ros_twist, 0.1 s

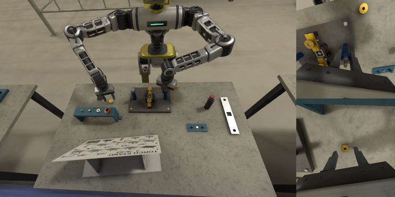R 429 -329 44, 0 0 -100, 25 -97 0, 50. L 415 54 96, 0 0 -100, 42 91 0, 25. Base. Camera 915 9 800, -54 -8 -84, -4 100 -7

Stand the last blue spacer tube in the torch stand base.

right_twist: {linear: {x: 0.000, y: 0.000, z: 0.000}, angular: {x: 0.00, y: 0.00, z: 0.00}}
right_gripper: {position: 0.050}
left_twist: {linear: {x: 0.000, y: 0.000, z: 0.000}, angular: {x: 0.00, y: 0.00, z: 0.00}}
left_gripper: {position: 0.040}
cmd_vel: {linear: {x: 0.000, y: 0.000}, angular: {z: 0.00}}
